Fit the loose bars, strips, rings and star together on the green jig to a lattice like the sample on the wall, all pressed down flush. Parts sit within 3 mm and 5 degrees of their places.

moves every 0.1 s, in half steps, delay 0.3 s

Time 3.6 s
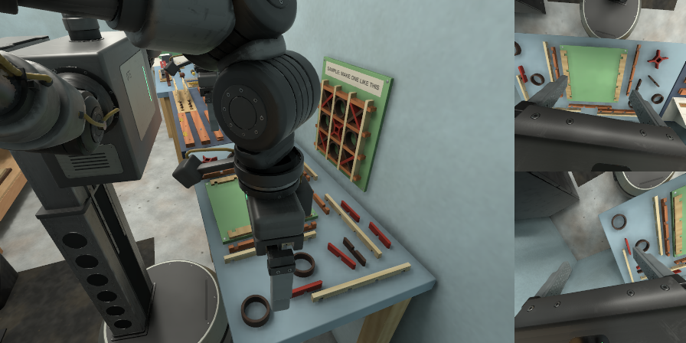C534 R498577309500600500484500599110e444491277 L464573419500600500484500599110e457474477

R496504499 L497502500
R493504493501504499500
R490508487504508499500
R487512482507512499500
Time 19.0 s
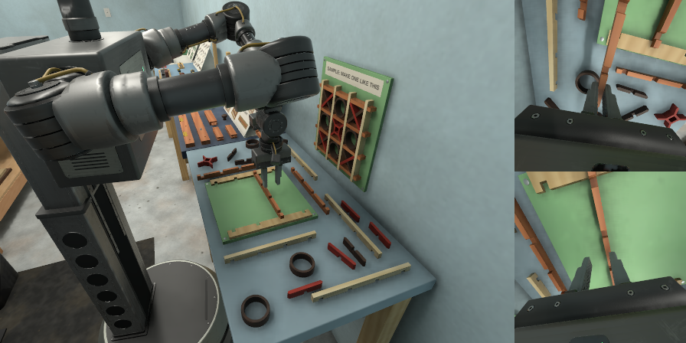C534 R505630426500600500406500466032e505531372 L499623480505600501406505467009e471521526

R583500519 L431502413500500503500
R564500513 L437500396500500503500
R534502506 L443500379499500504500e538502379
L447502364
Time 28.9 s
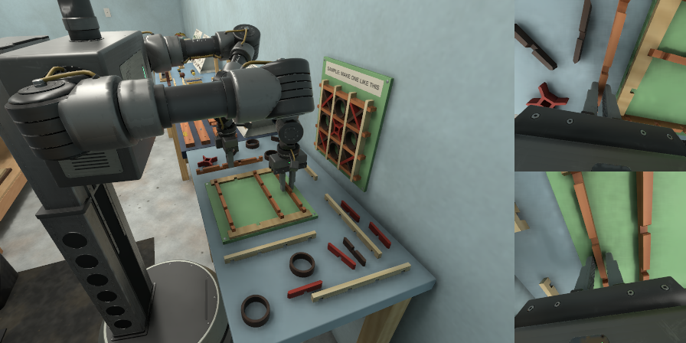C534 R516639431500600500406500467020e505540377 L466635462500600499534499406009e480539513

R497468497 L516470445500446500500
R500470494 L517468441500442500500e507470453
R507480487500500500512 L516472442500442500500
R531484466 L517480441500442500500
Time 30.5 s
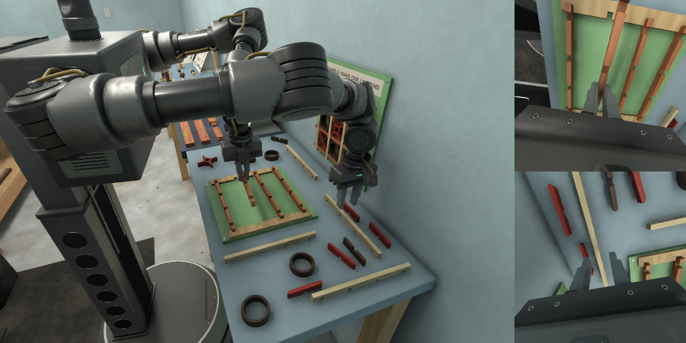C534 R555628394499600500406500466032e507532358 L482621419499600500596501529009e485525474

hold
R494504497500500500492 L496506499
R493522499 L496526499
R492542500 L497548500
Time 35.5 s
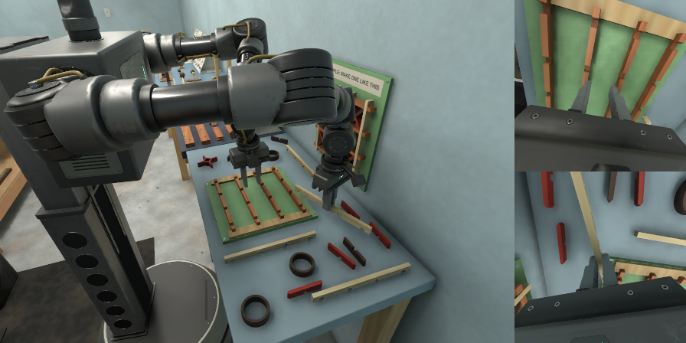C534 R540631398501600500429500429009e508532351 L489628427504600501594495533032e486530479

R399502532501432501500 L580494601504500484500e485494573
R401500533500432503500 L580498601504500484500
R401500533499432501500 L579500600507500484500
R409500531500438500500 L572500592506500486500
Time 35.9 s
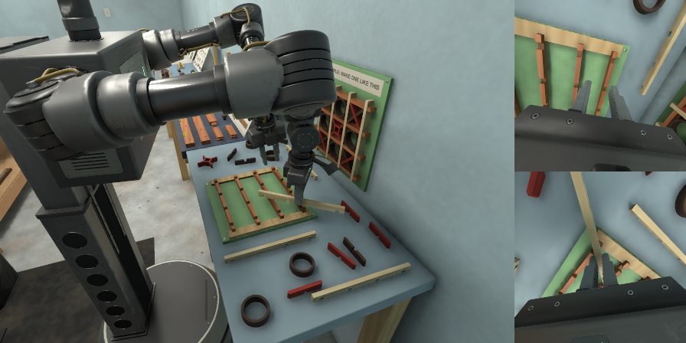C534 R519631404501600500471500404009e507527353 L506621447514599505593485533032e483523496

R428502524501452501500 L556500574504500487500
R452502514501468501500 L535500547
R476502504 L517500520501500496500
R490502499500496500500
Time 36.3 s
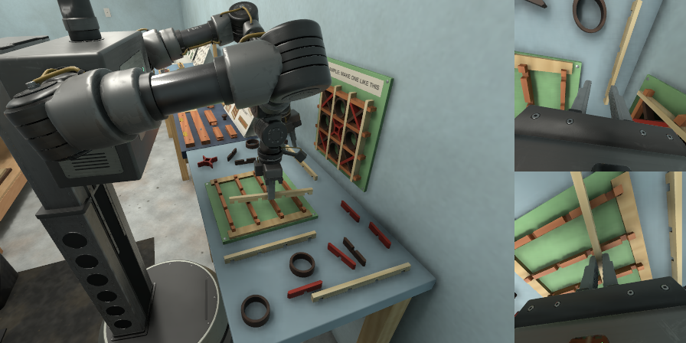C534 R500631411500600500520500402009e506525362 L522620468524597508591474532032e479522509

hold
R497500500
hold
hold
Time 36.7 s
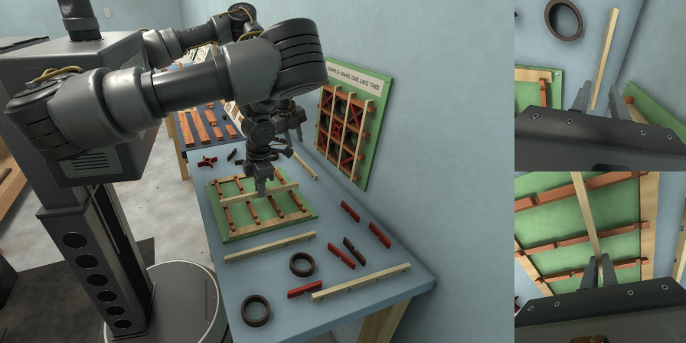C534 R494631413500600500534500406009e506525365 L528620475528596509590471531032e478523513

R497500500
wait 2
R496506499 L504532504500498500492
R492514497 L513560507
R494518497 L517576509e517560480
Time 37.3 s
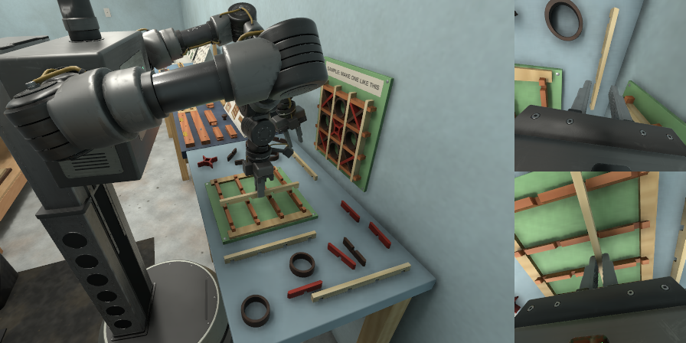C534 R494631413500600500534500406009e506525365 L527620474528596510590471531032e478523513

R497518500 L518568507
R497518500 L513558504
R496518499 L508544503
R496520499 L504528501
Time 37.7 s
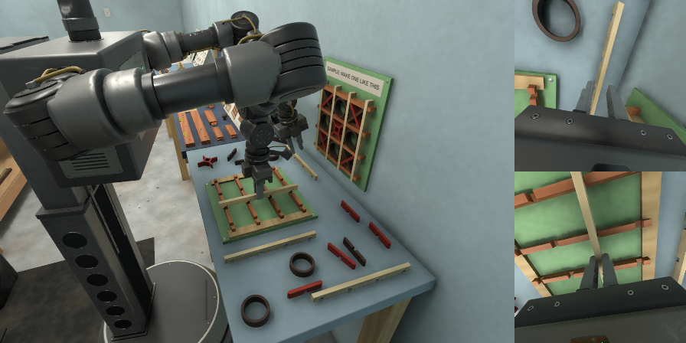C534 R493633413500600500534500406009e506527365 L530630476527596510590471532024e480530511

R497520500e500516508 L501514501501500499476
R497520500 L499506501
R499516499
R497508500
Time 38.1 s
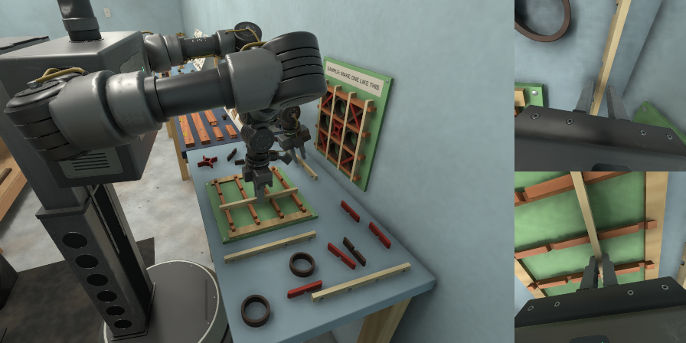C534 R493637413500600500533500406009e506530366 L533640477527596510590471532024e481537510

R497504500
R497502500
hold
hold
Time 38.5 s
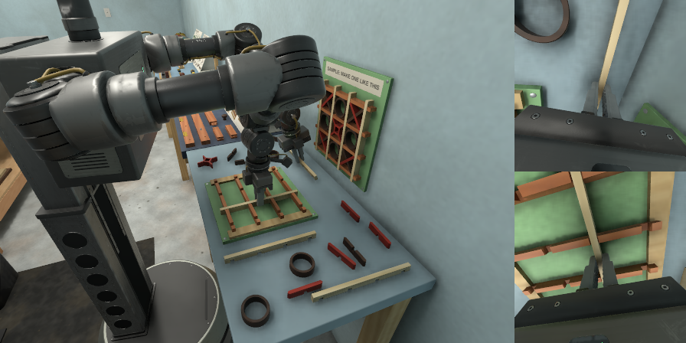C534 R493639413500600500534500406009e506531366 L533640477528596510590470532009e481538509

R497502500500500500511 L492484497
L487466496
R497500500 L482450493500502500500
L476446490500506503500e497462497
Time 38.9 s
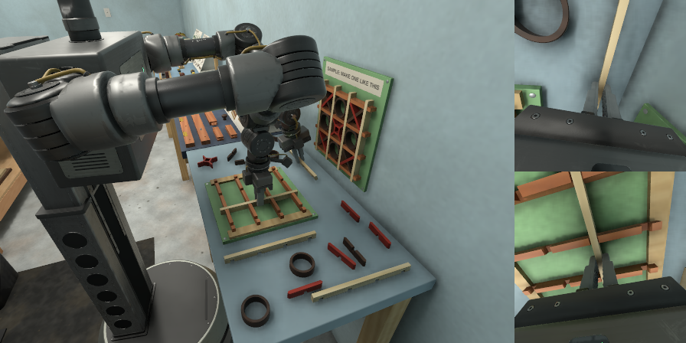C534 R493639413500600500534500406009e506531366 L533640477528596510590471532009e481538510

R497494500 L466464486503516506500
R496490499 L461486480506528509500
R497478500 L455502474507536510500
R499468499 L452502471508542511500
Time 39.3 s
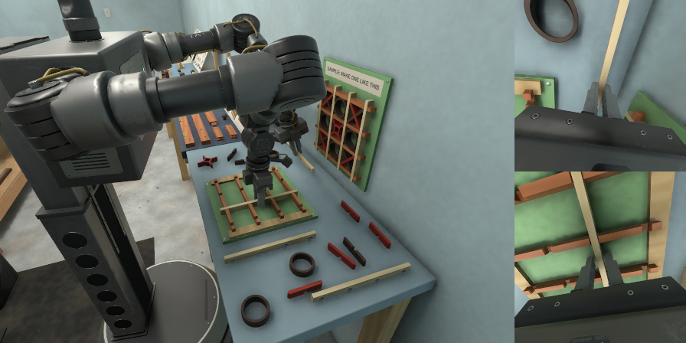C534 R493639413500600500534500406020e506531366 L529630475527596509591471529009e480531511

R501472493 L448500470508544511500
R509482483500500500512 L446498469508546511500
R530488462 L446500469506546511500
R553490437 L448502470506544511500e504492482
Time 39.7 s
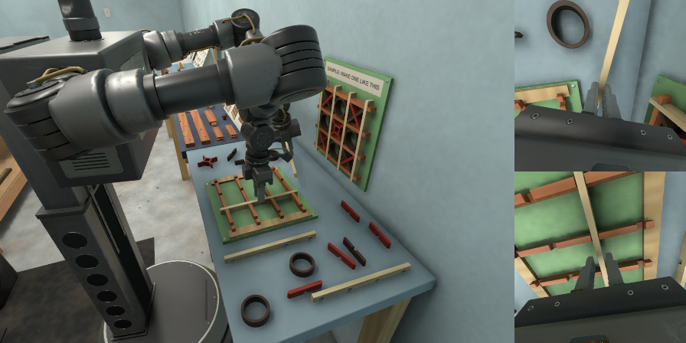C534 R493634413500600500534500406020e506528366 L520630470522597508597477502009e480527510

R571488413500502500500 L448502470506544511500e506492475
R580486399 L448500470506546511500
R584486394 L446500469503546511500
R586490396499502499500e491512408 L446502471503546511500
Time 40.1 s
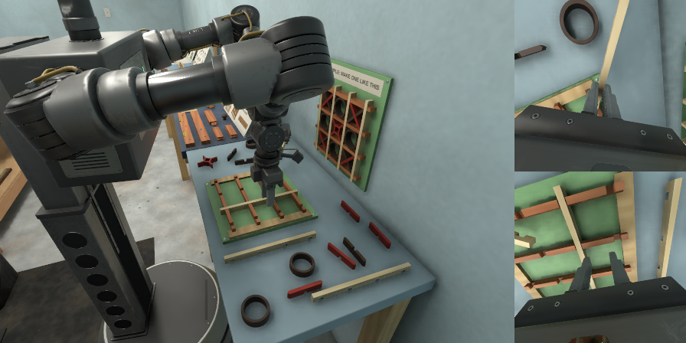C534 R501631403500600500534500406032e506524356 L510630464517598506594486469009e481525507

R586494399e489518421 L448502473503546511500
R584500397e489530429 L446502471501546510500
R586500396500502500500e490530445 L446502469501546510500
R584500394e492528458 L448500470500546508500
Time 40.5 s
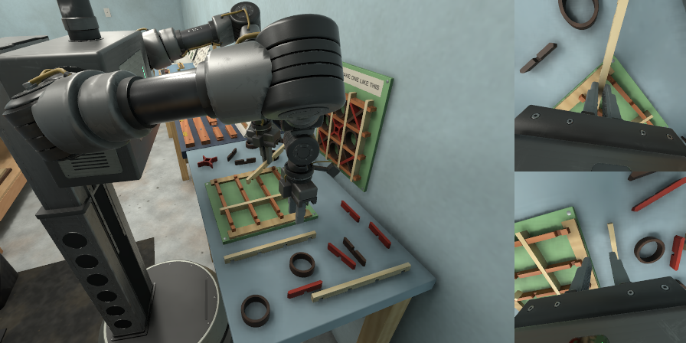C534 R520628382500600500532500405032e505522335 L499630457511599504579494440009e481523503

R583500396e497530477 L448500470500544508500
R581500400499502499500e501532490 L448500473500544508500
R566500421e506530503 L459502476499536507500
R546502444e510528516 L469502483497526506500
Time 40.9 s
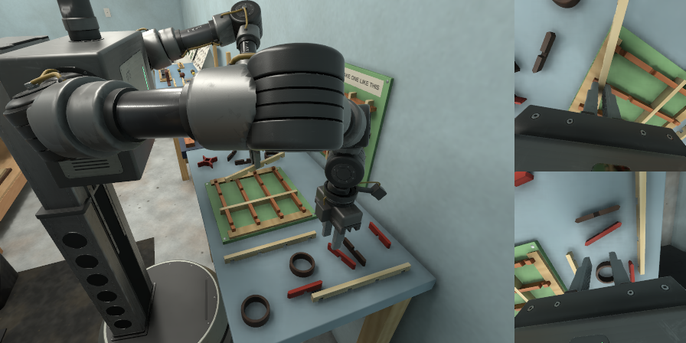C534 R539628360499600500531501405032e502527320 L489630451505600502555499416009e482522498

R523502472 L483502491
L493500499500504500500
hold
R496500501 L497500500500500500500
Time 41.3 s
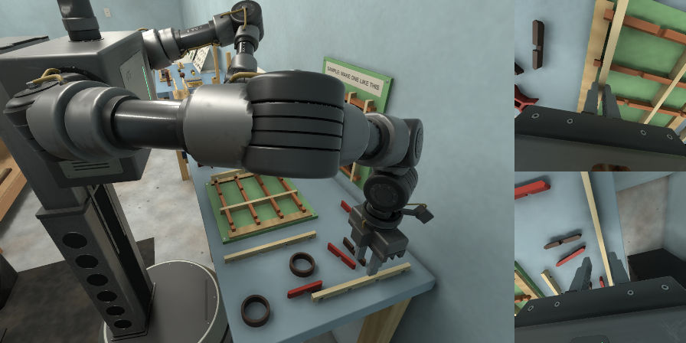C534 R552628345499600500530500405032e501531316 L482630446500600500534500406009e483521494

hold
hold
R494502500 L497502500
hold
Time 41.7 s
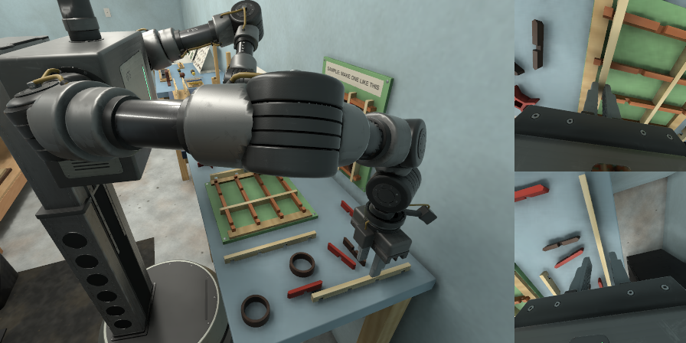C534 R552628345500600500531500405032e501532316 L482630446500600500533500406009e483521494

hold
hold
R496520499500500500492 L496506501
R496538499 L496512501
R496546499 L496518501
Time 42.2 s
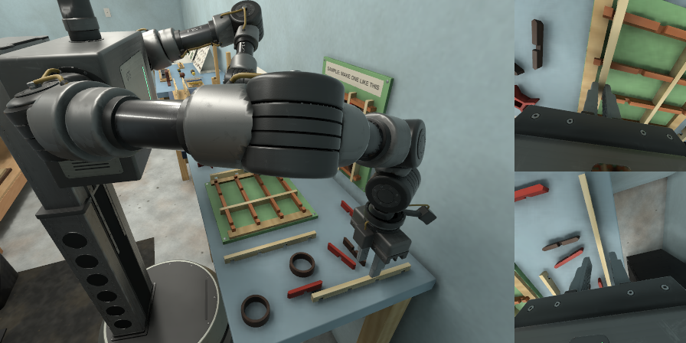C534 R552628345500600500531500405032e501532316 L482630446500600500533500406009e483521494

R494544500 L497518500
R494536500 L496518499
R494526500 L496518499501502499500
R497516500 L497520500
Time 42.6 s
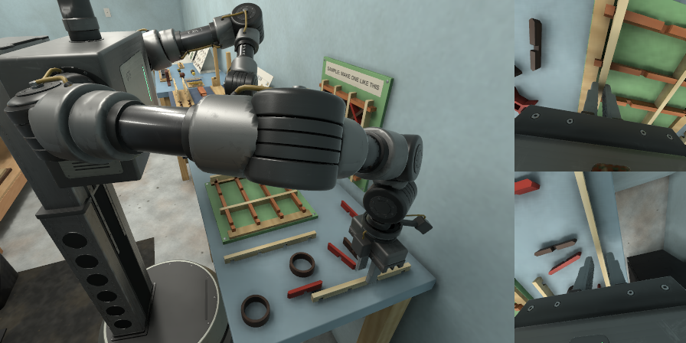C534 R552635345500600500531500405024e502536316 L481632447500600500533500406009e483523494

R497512500500500500476 L497522500
L497520500
R494502500 L497518500
L497508500
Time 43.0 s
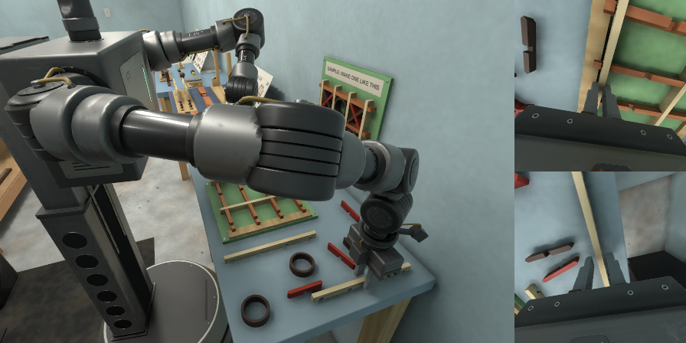C534 R552640345500600500531500405024e502540317 L481636447501600501533500405009e484527493

L497502500
hold
hold
R497500500
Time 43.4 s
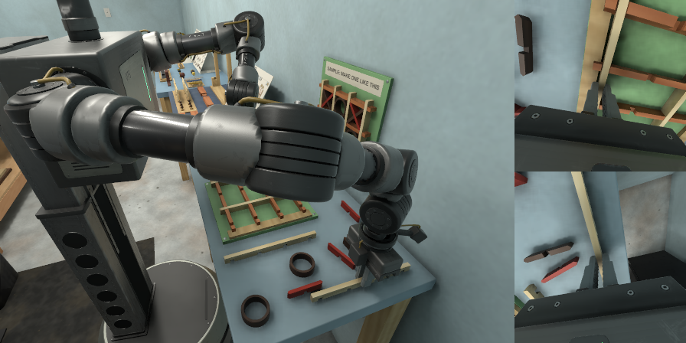C534 R552640345500600500531500405009e503540317 L481638447501600500533500405009e485529493

hold
R497498500 L497502500500500500511
R496482499
R494464500 L497500500
R491450503
R486446508 L497498500
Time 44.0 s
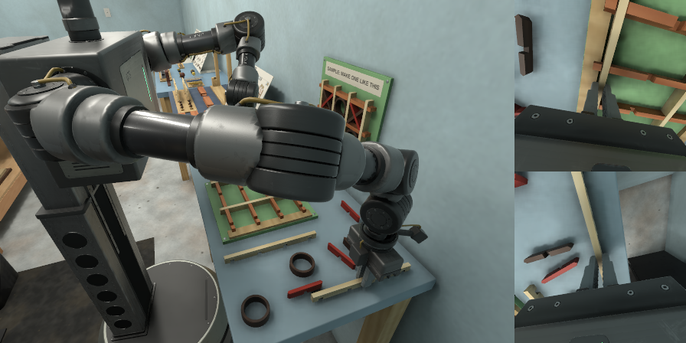C534 R552640345499600500531500405009e503540318 L481638447501600500533500405009e485529493

R472464525500500500500 L497496500
R454488542 L497492500
R440502556 L497480500e496482501
R432502565500498500500 L497470500
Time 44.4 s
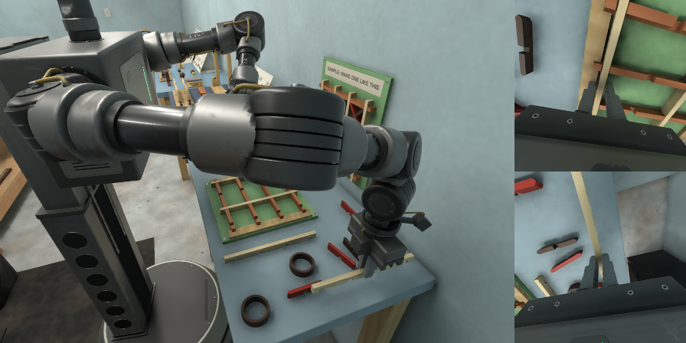C534 R551631345500600500531500405009e501534315 L481638447501600501533500405020e485529493

R429500567 L496476504500496500500
R427500569e513500530 L491490514500492500503
R429502567e515500541 L483500539500480500500
R429502567 L474500565500466500500
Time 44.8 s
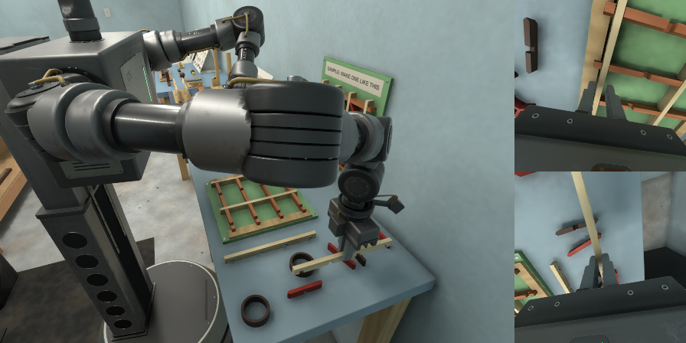C534 R540630356500600500531500405009e501533314 L481634447501600500533500405020e484524493

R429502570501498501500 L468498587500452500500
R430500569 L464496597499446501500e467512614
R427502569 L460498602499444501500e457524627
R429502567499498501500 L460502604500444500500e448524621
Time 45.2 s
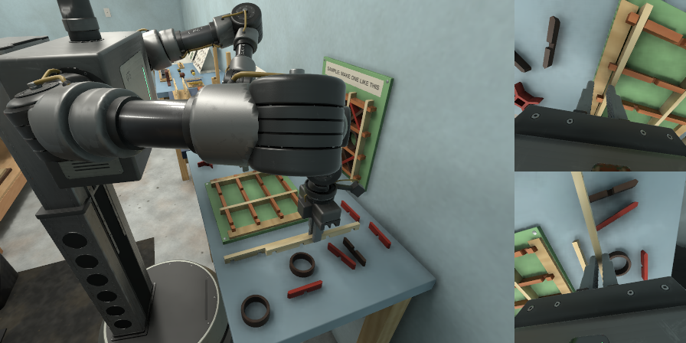C534 R526630370500600500531500405009e503532319 L479632454501600501546500411023e482523500

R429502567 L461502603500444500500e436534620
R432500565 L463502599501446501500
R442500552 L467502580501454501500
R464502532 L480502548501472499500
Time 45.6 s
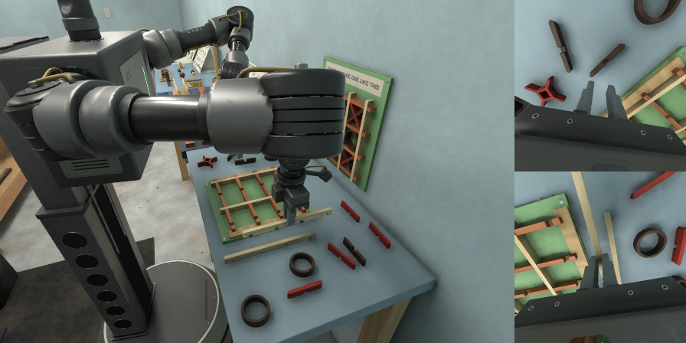C534 R511630384500600500533500405009e506533329 L471631475500600500577499436023e473526524

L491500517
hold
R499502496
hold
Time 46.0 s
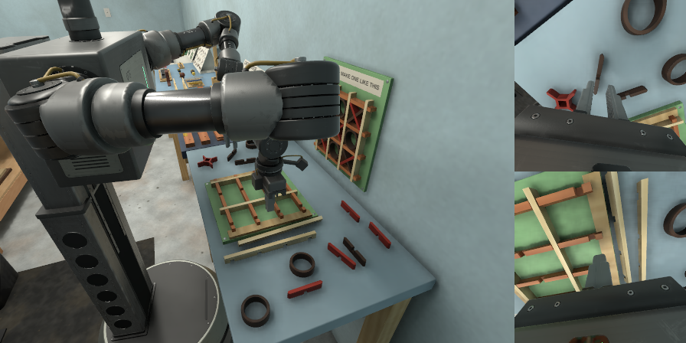C534 R500630395500600499533499406000e507534341 L465631492500600499593499464023e460529543

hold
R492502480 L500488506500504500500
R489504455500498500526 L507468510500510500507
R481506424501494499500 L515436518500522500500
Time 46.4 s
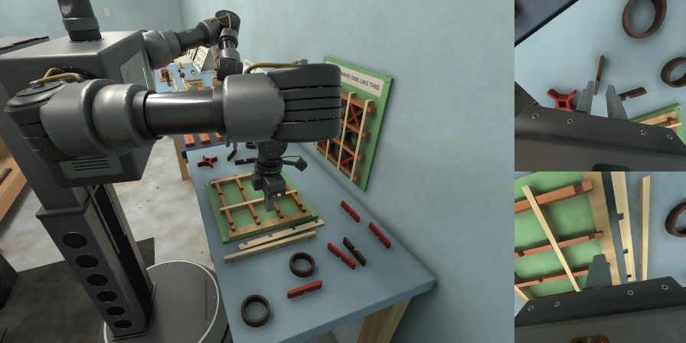C534 R500630395499600500533500406000e508534341 L465631492500600500593500464023e460529543

R475506406501494499500 L522412528500534500500
R479504433 L531408540500544500500
R490502473 L538422550500552500500e449448522
L543456555500556500500e466474517
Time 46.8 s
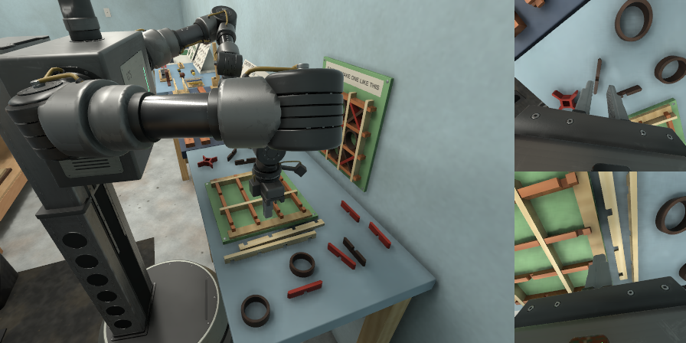C534 R499631386500600500535500406000e506535332 L467624495500600500590500457030e456523546

L543486555500554500500
L534502543501546501500
L522502528501534499500
L510500513501518499500
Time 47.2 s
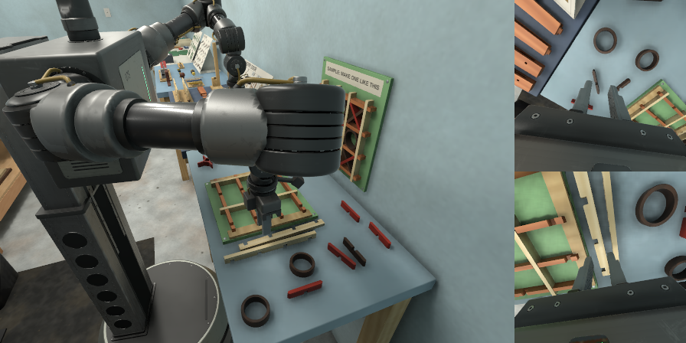C534 R496631378500600500536500407026e504535324 L475608504500600499569499428030e444513552

hold
L497502500
hold
hold
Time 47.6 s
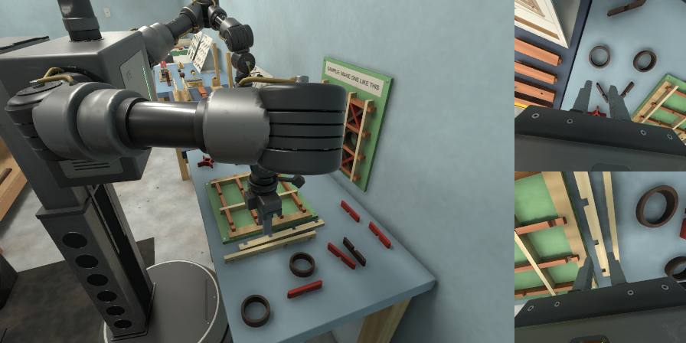C534 R497631378500600500536500407026e504535324 L480608511500600500549500413030e442514554

hold
hold
L497500497
hold
hold
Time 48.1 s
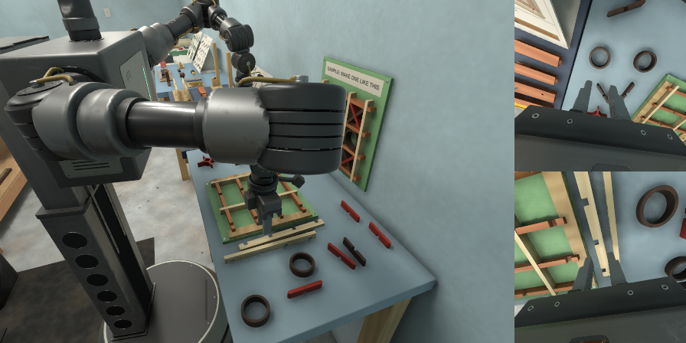C534 R496631378500600500536500407026e504535324 L480608511500600500549500413030e442514554

hold
R499520499
R499540499
R499548499
R497544500
R497534500
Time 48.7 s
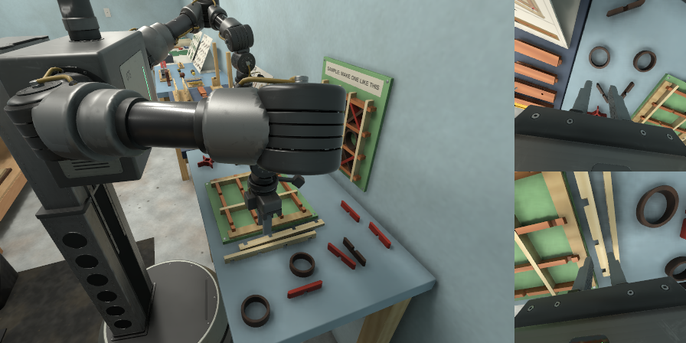C534 R497632378500600500536500407026e504536324 L480608511500600500549500413030e442514554

R496524499
R496514499
R497508500
hold
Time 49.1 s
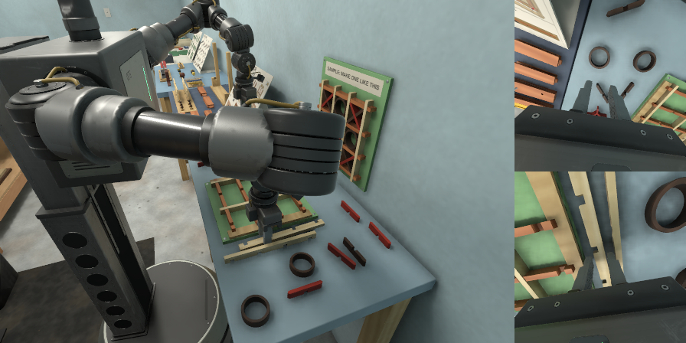C534 R497641378500600500536500407026e505543325 L481608511500600500549500413030e442514554

R497502500
R497502500500498500483
Re501498504
hold
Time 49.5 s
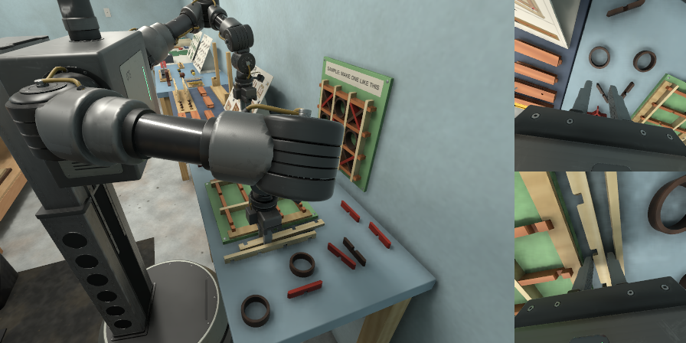C534 R497643378500600500536500407026e505545325 L480608511500600500549500413030e442514554

hold
R497500500
hold
hold
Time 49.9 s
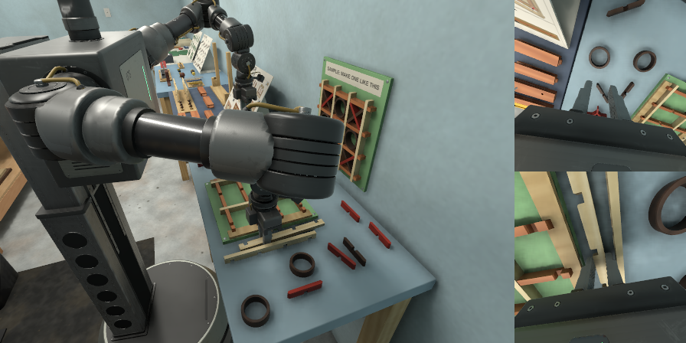C534 R497643378500600500537500407019e505545325 L480608511500600500549500413030e442514554

hold
R497482500
R497464500
R497450503500504500500
R499446507500510500500
R500446517506526503500
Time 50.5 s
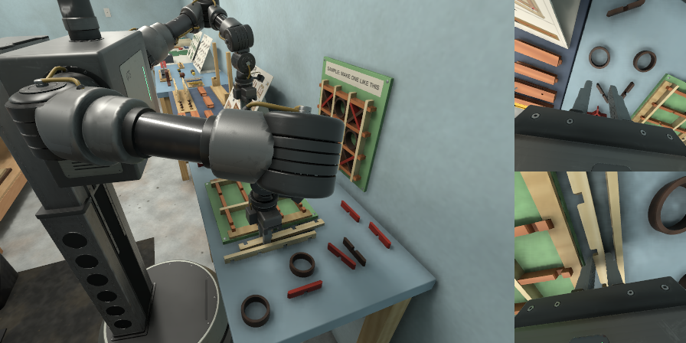C534 R497642378500600500537500407019e505544325 L481608511500600500549500413030e442514554

R505446528508542506500
R508442537510554510500e496466499
R510434544513562513500e494464497
R510430550513564516500
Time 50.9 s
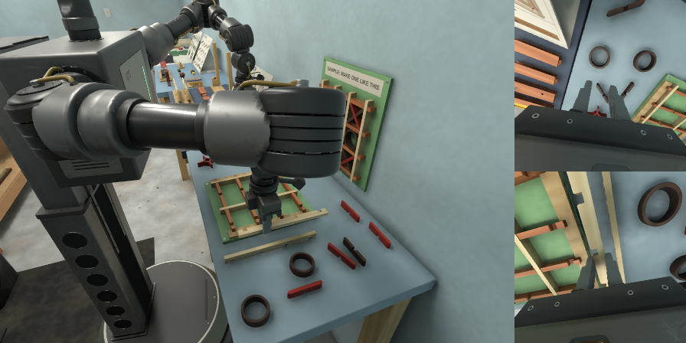C534 R497631380499600502528502404019e504536324 L480608511500600500549500413030e442514554

R511428548511566517500
R510428547510566518500
R511430545508564520500
R510430547508564523500
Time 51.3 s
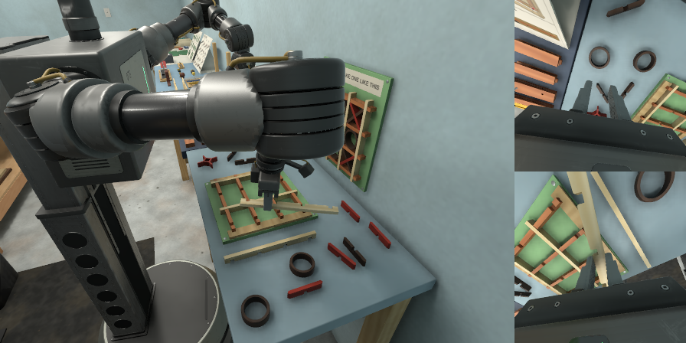C534 R499617388493599511485510402019e503528322 L480608511500600500549500413030e442514554

R510432547508564523500
R510456547505564525500e504498516
R510482547504562527500e510516518 L497500497
R510496547504562530500e511524520 L500494489496500499500
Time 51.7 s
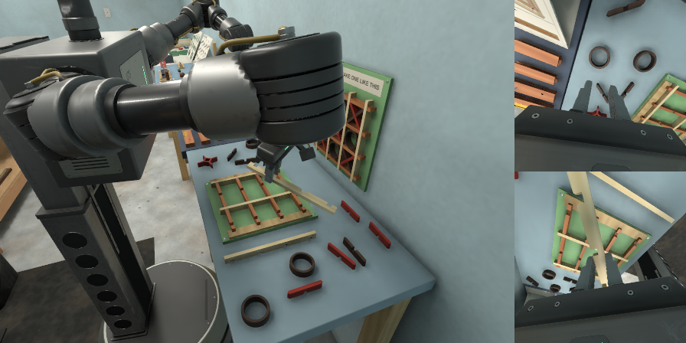C534 R502602398487597522440510421019e502523322 L480608511500600500549500413030e442514554

R510500547504562530500e513532518 L503482475493500496500
R510500544503560531500 L509462449487500493500
R508500545501560533500 L513442422480500489500
R510500544501558535500 L519420397472500486500
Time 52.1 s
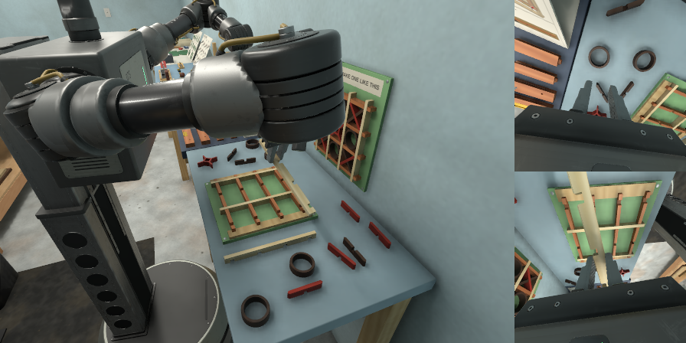C534 R505596408481593533410497456019e503524324 L481608510500600499549499413030e442514554

R510498547500558537500 L523410379466500483500e503470483
R511498545498556538500 L525428371465500481500e516484482
R510498547497556540500 L525454369463500480500e531506480
R510498547497554542500 L526478370463500480500e544526482
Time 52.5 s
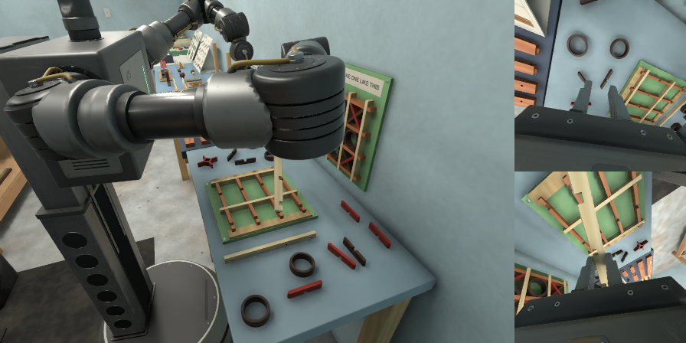C534 R507595418476587543403474498019e505531327 L484596495508599486548483414030e441509553

R510500547495554544500 L526492370462500481500e554538475
R511500545495552544500 L525496369462500481500e560548472
R510498541495550544500 L523496373463500480500e561552468
R505498534497540537500 L518496395469500483500
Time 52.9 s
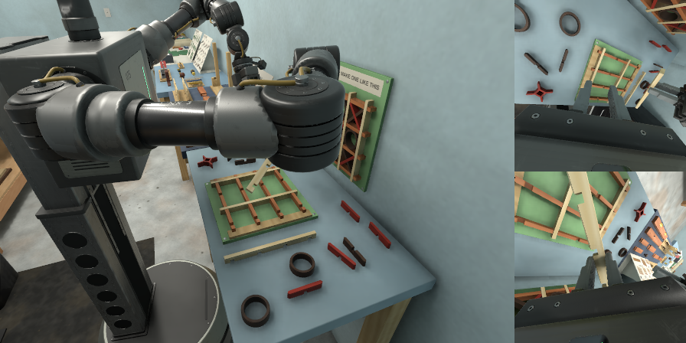C534 R510595428470580552422448535019e506538332 L490585469522590462544456421030e445508549

R503500525497526525500 L512496427477498489500
R500500514497514514500 L504498462487498493500
hold
L497502497
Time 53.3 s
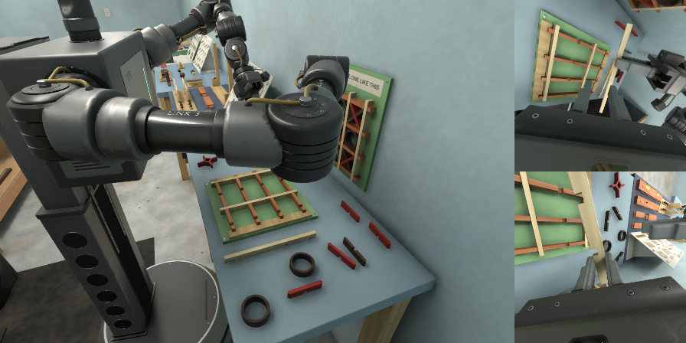C534 R512594436466573560457431559019e507545337 L496584444532575442537434435030e456515543

hold
L499502499
hold
L499502501
